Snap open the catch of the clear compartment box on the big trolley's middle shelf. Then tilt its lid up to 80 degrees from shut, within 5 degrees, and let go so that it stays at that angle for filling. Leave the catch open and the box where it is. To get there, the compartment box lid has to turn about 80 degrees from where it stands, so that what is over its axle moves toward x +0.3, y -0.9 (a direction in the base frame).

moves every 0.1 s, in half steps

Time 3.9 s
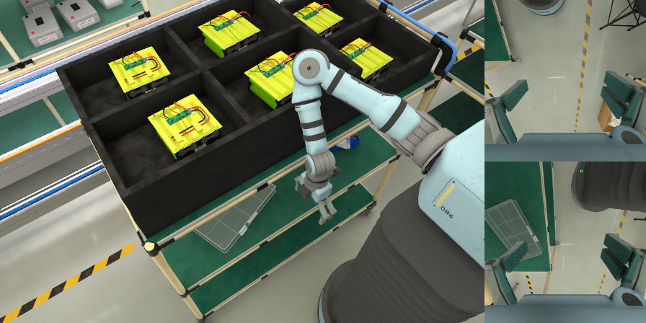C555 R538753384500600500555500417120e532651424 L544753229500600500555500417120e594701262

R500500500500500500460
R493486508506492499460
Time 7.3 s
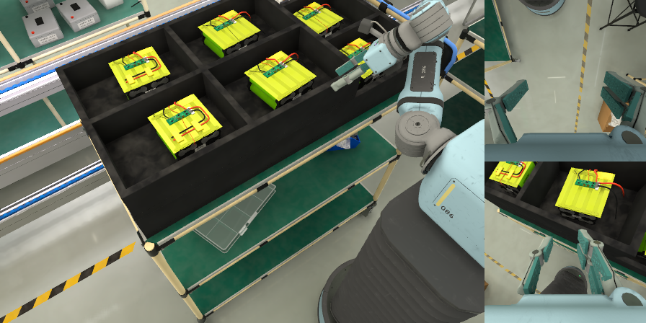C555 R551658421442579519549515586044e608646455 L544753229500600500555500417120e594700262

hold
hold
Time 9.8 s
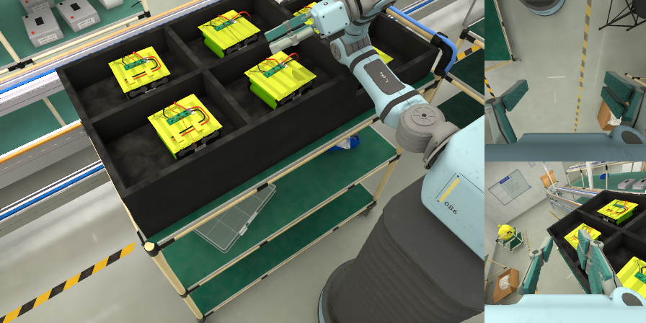C555 R510625416409536479493537593044e557659452 L544748229500600500555500417120e594696262

R405414447488486537500e368516401
R411416437489490535500e382504388
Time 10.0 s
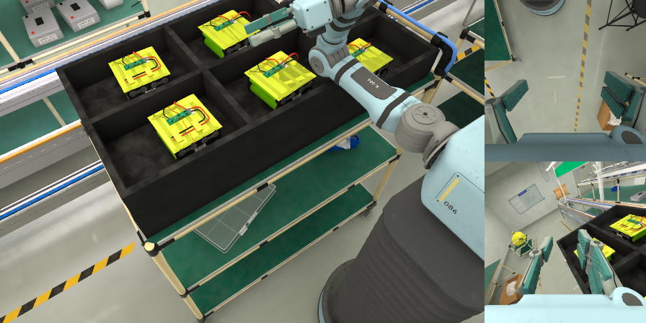C555 R497615410407520470480540589044e543661442 L544748229500600500555500417120e594696262

R419422427490492531500e401496380
R431428419491494524500e420488376
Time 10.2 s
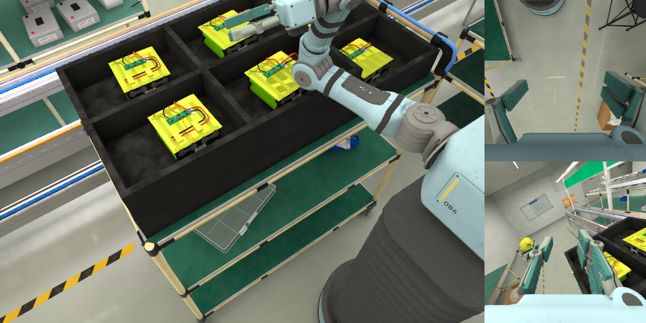C555 R488607403406510466473541587044e532660430 L544748229500600500555500417120e594696262

R442434412494496520500
R456442409497498517500
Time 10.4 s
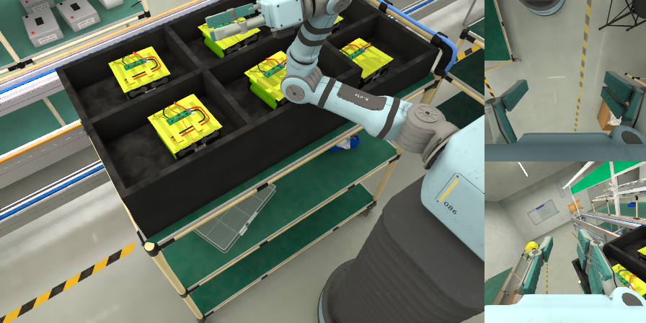C555 R481601394407504463468541586044e525658416 L544748229500600500555500417120e594696262

R468452409501498514500
R479458412504498511500
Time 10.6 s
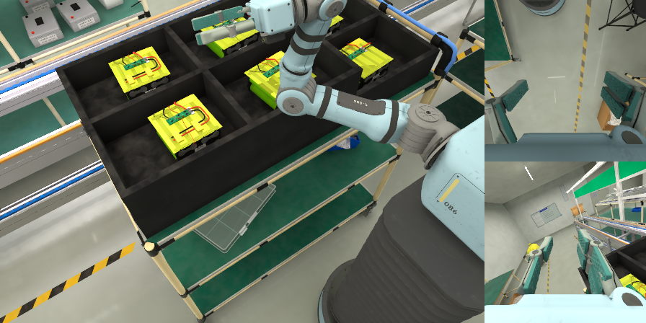C555 R478597387407501463466539585044e521655404 L544748229500600500555500417120e594695262

R489464421504498509500
R495468429506498507500
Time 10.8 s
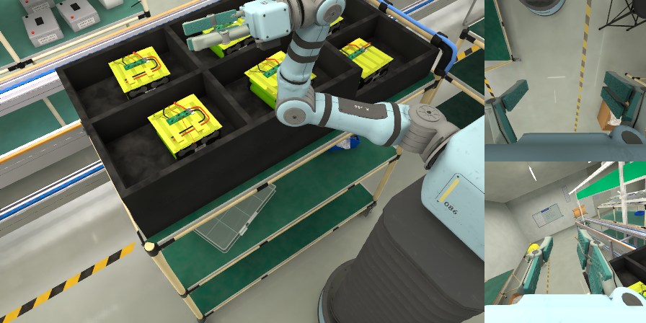C555 R476592376408499461464536586044e520652394 L544748228500600500555500417120e594695262

R500476445505498505500
R504484462503498505500
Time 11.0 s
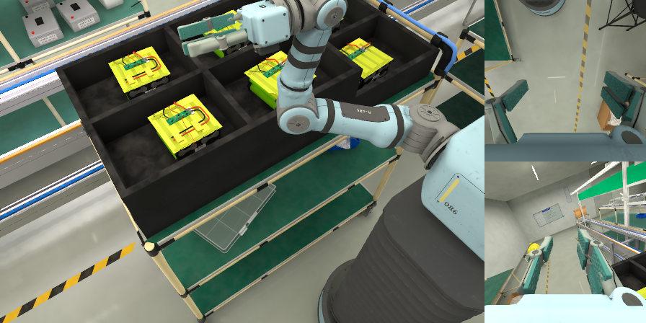C555 R475590370408499461463534586044e520650388 L544748228500600500555500417120e594695262

R504490479501500504500
hold
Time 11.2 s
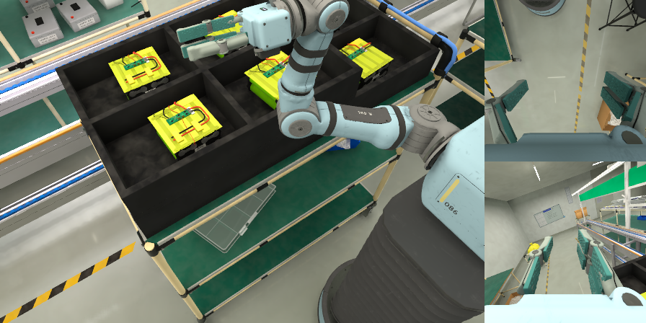C555 R476589368408498460462532587044e521649385 L544748228500600500555500417120e594695262

hold
hold
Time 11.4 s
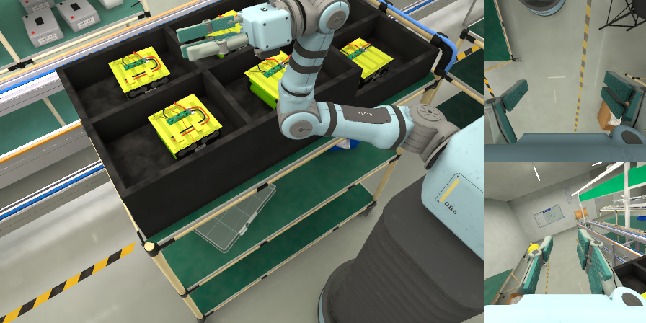C555 R476589367408498461462533587044e521649384 L544748228500600500555500417120e594695262

hold
R500500500
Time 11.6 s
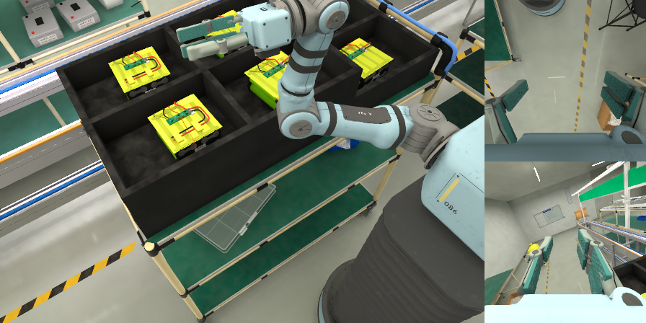C555 R475589368408498461462533587044e521649385 L544748229500600500555500417120e594695262

R500504500 L500504500
R502512500e500512500 L500512500e500512500
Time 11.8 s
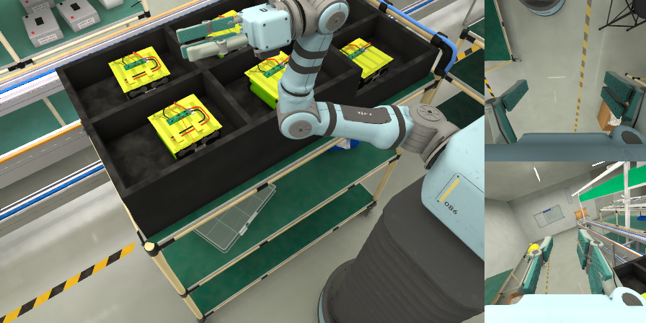C555 R475589368408497461462533587044e520650385 L544748229500600500555500417120e594695262

R502520500e502520500 L500520500e500524500
R500530500e502530498 L500530500e500534500
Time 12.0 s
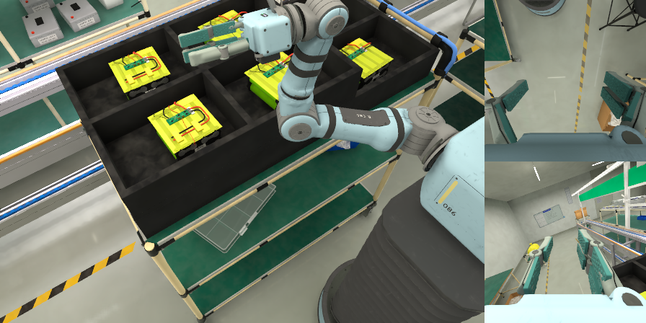C555 R476592368408497461462533587044e520652385 L544751229500600500555500417120e594698262

R498536500e502536500 L500536500e500538500
R500544500e500546502 L500544500e500542500
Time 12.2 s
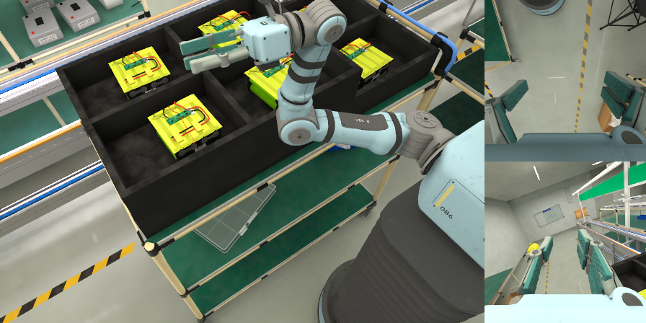C555 R475596368408497461462533587044e520656385 L544756229500600500555500417120e594701262

R500552500e499552504 L500550500e500544500
R500550500e498550502 L500548500e500544500
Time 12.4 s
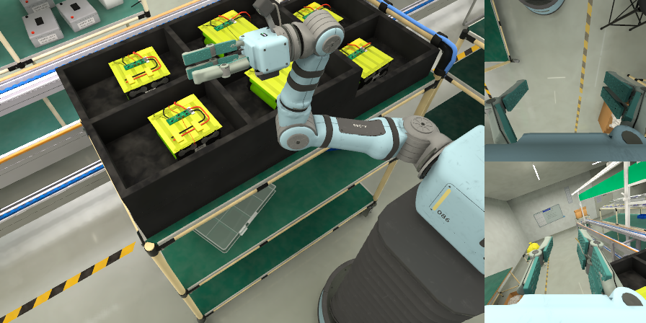C555 R475602368408498461462533587044e520661385 L544761229500600500555500417120e594706262

R500546500e500546502 L500546500e500546500
R502542500e500542500 L500544500e500546500
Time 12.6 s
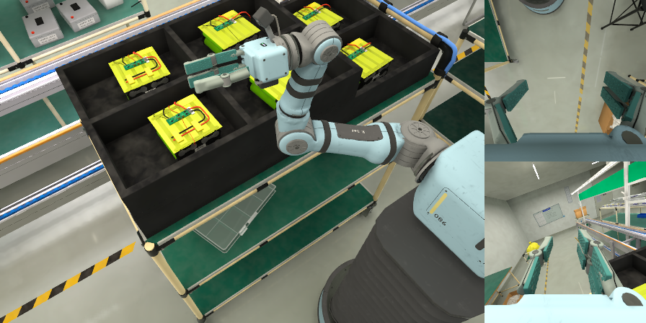C555 R475607368408497461462533587044e520666386 L544766229500600500555500417120e594710262

R502542500e500542500 L500544500e500544500
R502542500e500542500 L500542500e500542500
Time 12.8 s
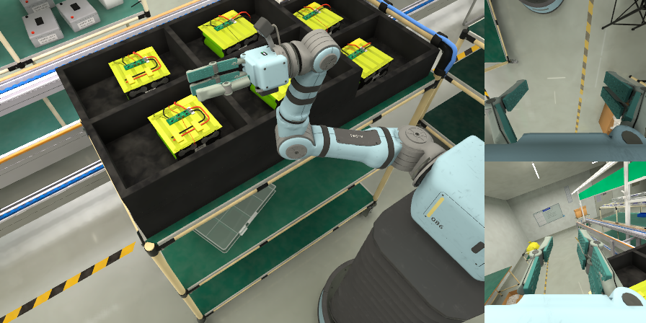C555 R475610368408497461462533587044e520671385 L544770229500600500555500417120e594715262

R500540500e500540500 L500538500e500542500
R500542502e500542500 L500542500e500544500
